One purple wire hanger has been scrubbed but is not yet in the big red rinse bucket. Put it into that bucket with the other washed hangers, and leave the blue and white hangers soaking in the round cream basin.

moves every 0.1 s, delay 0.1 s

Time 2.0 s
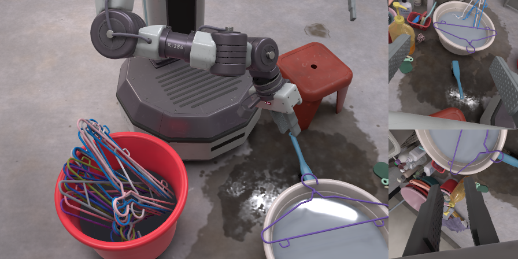C554 R566699390545585473441552562026e469640411 L637692490501547412400498498104e628598571

R516498495501508501500
R505499498
hold
hold
hold
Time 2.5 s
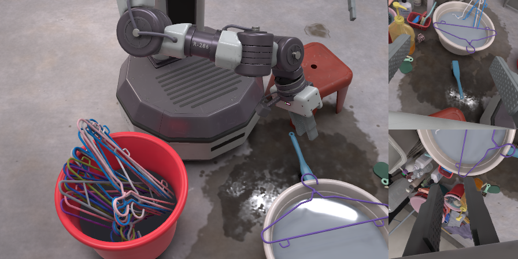C554 R576698387540587470449548571026e482640413 L637692490501547412400498498104e628598571

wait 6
R499501500
R499503500e501502497 Le502500499
R499505501e501505497
R499506500e501508499 Le504500499
R500507500e501509500 Le504499498
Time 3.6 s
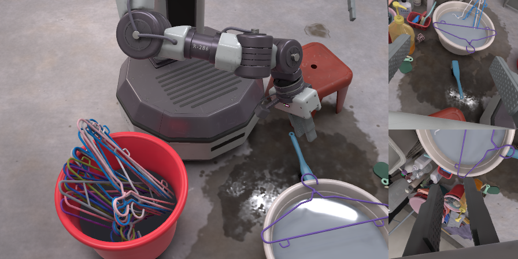C554 R575700387540587470449548571026e481641412 L636692490501547412400498498104e629598571

R499509500e502510500 L499498500e504500498
R500511501e502512500 Le505500497
R499513500e501513500 Le506500497
R499514500e501515500 Le506500496
R499515500e501516500 Le507500495
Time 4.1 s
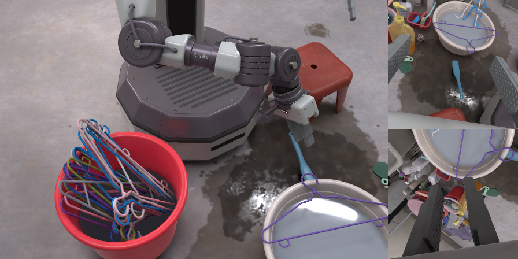C554 R575706387540587470449548571026e482646412 L637692490501547412400498498104e631598569

R500516501e502518500 Le507500493
R500518501e502519500 L499498500e507500492
R499519500e501520500 Le507500491
R499520500e501520500 Le507500490
R499520500e501521500 Le507500489
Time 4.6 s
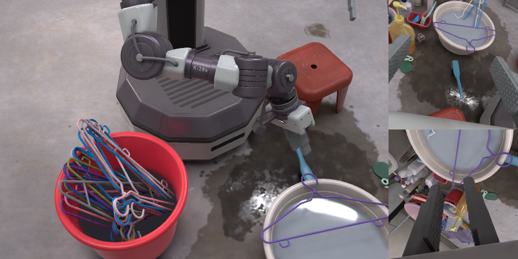C554 R575716387540587470449548571026e482656412 L636692490501547412400498498104e635597566

R499521500e501522500 Le507501488
R499522500e501522500 Le506501488
R499523500e501522500 Le505501487
R500524500e501522500 Le505501487
R500524500e501522500 Le504502487
